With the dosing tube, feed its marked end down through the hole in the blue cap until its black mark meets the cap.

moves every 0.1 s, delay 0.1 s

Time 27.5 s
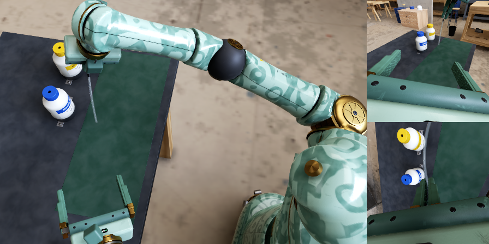C567 R442660355461589521590533529004e526647351 L450664285462524589591524533110e486698183

R483491503508486508500 L483496510500499497500
R484491502508486507500 L483497510500498497500
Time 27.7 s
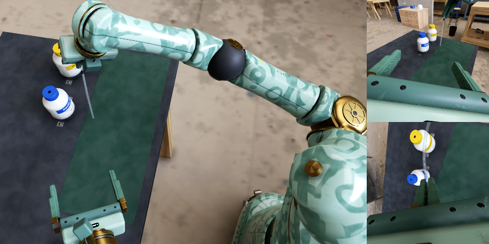C567 R438659356453586522584536540004e526648351 L446663287462525589592522533110e484697186

R484490500508486507500 L483498510500498497500
R485490498507486507500 L483498509500498498500
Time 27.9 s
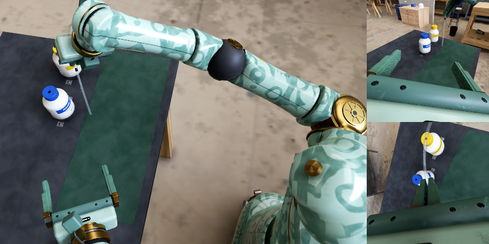C567 R434657356447582522577537551004e526648351 L442663290462526589592520534110e483695190

R487491497506487506500 L483499510500498498500
R488492496506487506500 L483500510500499497500
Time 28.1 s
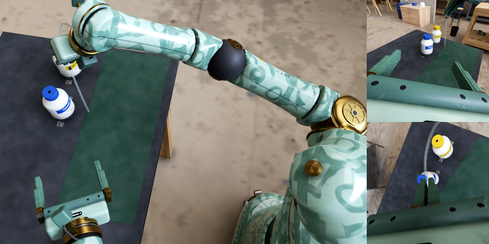C567 R431655355441578520570537561004e526648351 L438663292461527588592518535110e482694193

R488492495506486506500 L482500510500499497500
R490492495506487505500 L482499510501498498500
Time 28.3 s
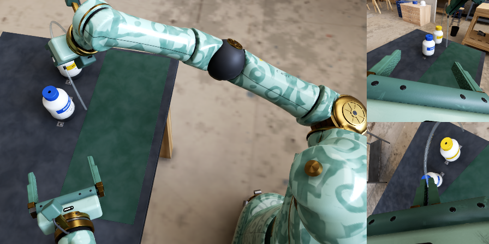C567 R429653354436575517562537570004e526648352 L434663294461528588592516535110e481693196

R492493494506487504500 L483500510501498498500
R493494493506487504500 L483501510500498497500
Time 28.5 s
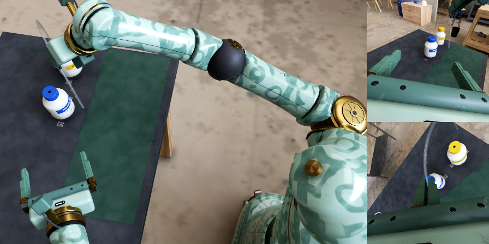C567 R427652353432572514553535577005e526649352 L430663297461528588592514537110e480692199

R494494493506487503500 L483502510500498497500
R495494493506487503500 L483502510500498497500
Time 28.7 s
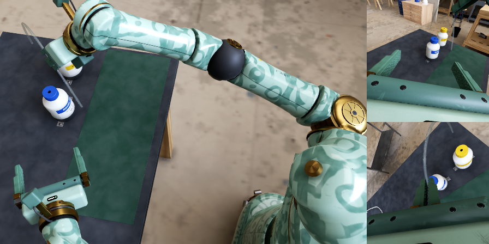C567 R425651351429570510544533583005e526649352 L426664299460529587592512538110e479691202

R495493492506488504500 L483502510500498497500
R494493493506488505500 L483502510500498498500
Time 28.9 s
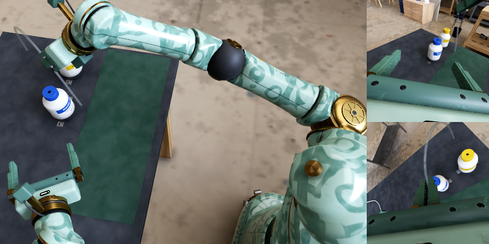C567 R424649350427568506535530589005e526649352 L422664302460530587592509539110e478690206

R493492494507488505500 L483503509500498498500
R493490494508489506500 L484504509500499498500
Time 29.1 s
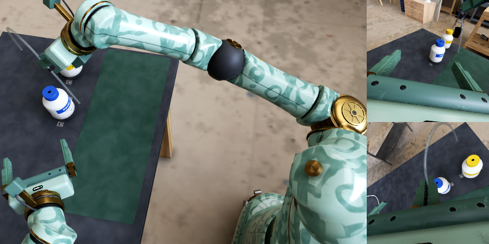C567 R422648348424565503526526593005e526650352 L418665304460531586591508540110e478688209

R492489495508489507500 L484504509500499498500
R492489497508490508500 L485504509500498497500
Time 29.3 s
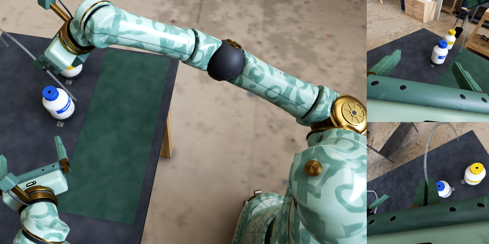C567 R420645347420560500516521596004e526650352 L414666306460532586591506540110e478687213

R492489497508492508500 L486504509
R493488498508493508500 L487504508500498498500
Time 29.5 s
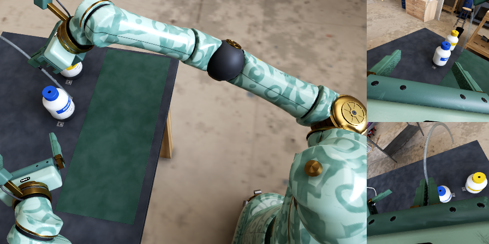C567 R418643347417556499509516598004e526650353 L411668308460533586591504541110e477685216

R493487499507494508500 L488504506
R494488500507495508500 L489503506501499499500
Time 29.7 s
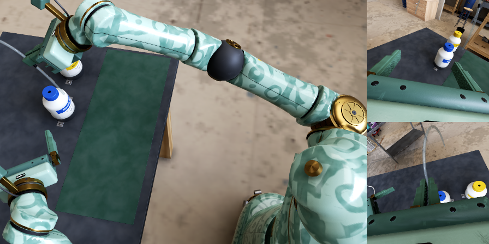C567 R417641346414551497503511599005e526650353 L408669310459533585591503542110e477684219

R494490500507496507500 L490503505501499498500
R494493500505497506500 L492502505
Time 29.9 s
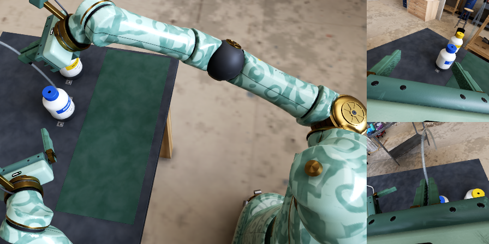C567 R415639346411546497500505600005e526650353 L406670311460533585591501542110e478683221

R495496500504498506500 L493502504500499499500
R496500501504498504500 L495502503
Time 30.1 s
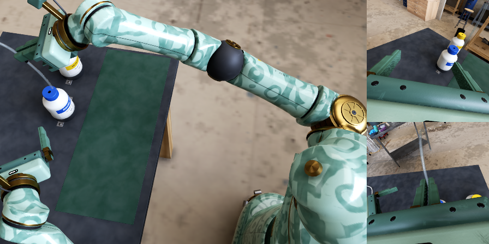C567 R414638346410543497498502600005e526651353 L404670312460534585590500543110e478681223

R496503501503499502500 L496501502
R498505499 L498500501500499500500
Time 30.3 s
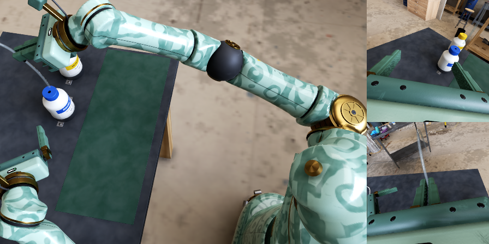C567 R413639347409541497497500600005e526652353 L403671313459534585590500543110e478681225

R500506499
R501505500
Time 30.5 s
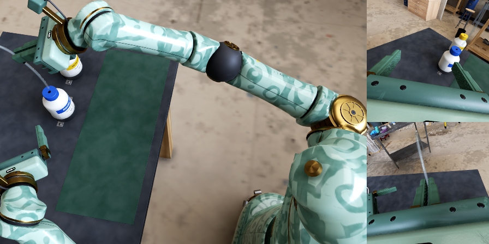C567 R412640347409541498497499600005e525653354 L403671313459534585590500544110e478681225

R501503500
hold
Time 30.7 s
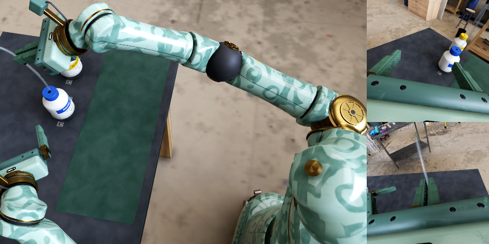C567 R412641347409541497497500600005e526654354 L403671313459534585590500544110e478681225

hold
hold
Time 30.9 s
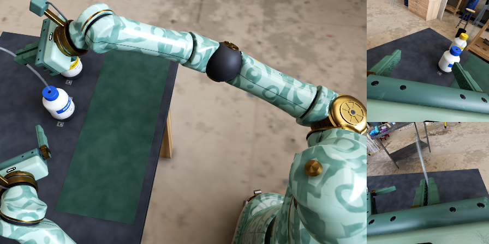C567 R412641347409541497497500600005e526654354 L403671313459534585590500544110e478681225

hold
hold
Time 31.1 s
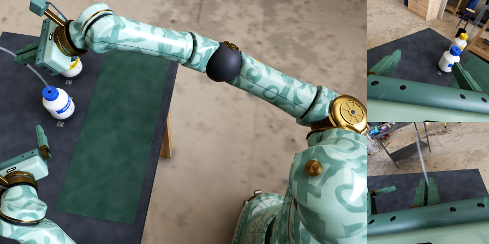C567 R412641347409541497497500600005e526654354 L403671313459534585590500544110e478681225

L501498499
hold
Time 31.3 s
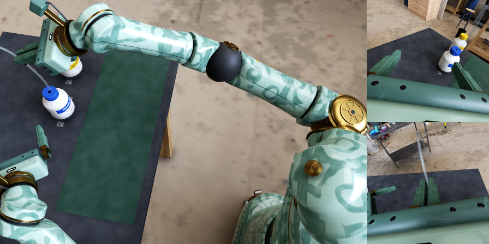C567 R412641347409541497497500600005e526654354 L403671313459534585590500544110e478681225

L501498500
hold
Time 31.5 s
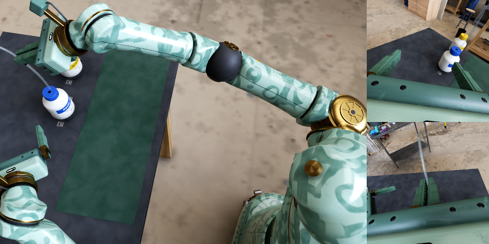C567 R412641347409541497497500600005e526654354 L403671313459534585590500544110e478681225

hold
R499500499
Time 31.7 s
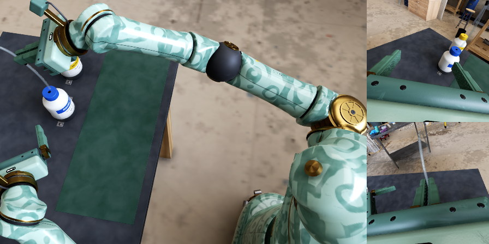C567 R412641347409541497497500600005e526654354 L403671313459534585590500544110e478680225

R496501499
R496503499
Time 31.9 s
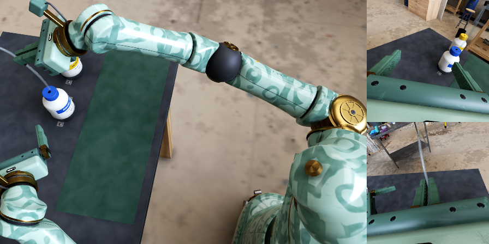C567 R411642347409541497497500600005e525654353 L403671313459534585590500544110e478680225

R498504499
R500504500
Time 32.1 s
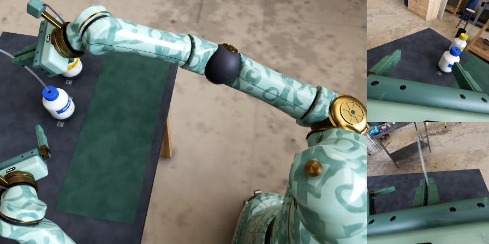C567 R411643346409541497497500600004e525654353 L403671313459534585590500544110e478680225

R501503500
R501502500
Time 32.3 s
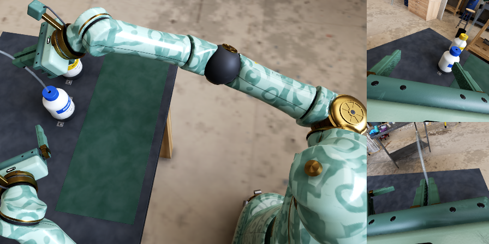C567 R411644346409541498497500600005e525655353 L403671313459534585590500544110e478680225

hold
hold
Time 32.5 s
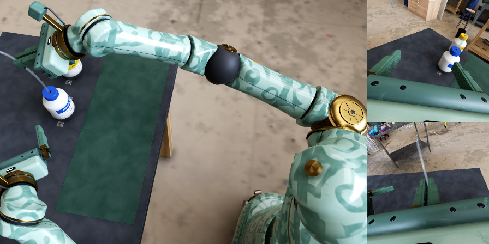C567 R411644347409541498497500600005e525655353 L403671313459534585590500544110e478680225

hold
hold
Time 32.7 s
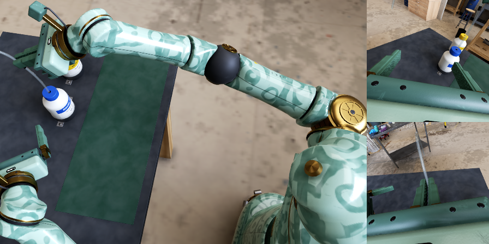C567 R411644347409541498497500600005e525655353 L403671313459534585590500544110e478680225

hold
hold
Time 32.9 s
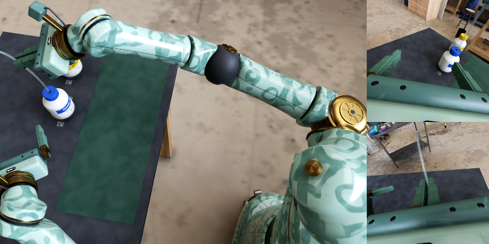C567 R411644347409541497497500600005e525655353 L403671313459534585590500544110e478680225

hold
hold
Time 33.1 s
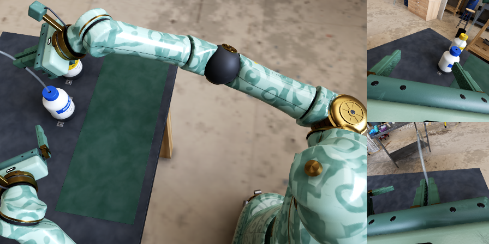C567 R411644346409541497497500600005e525655353 L403671313459534585590500544110e478680225

hold
hold
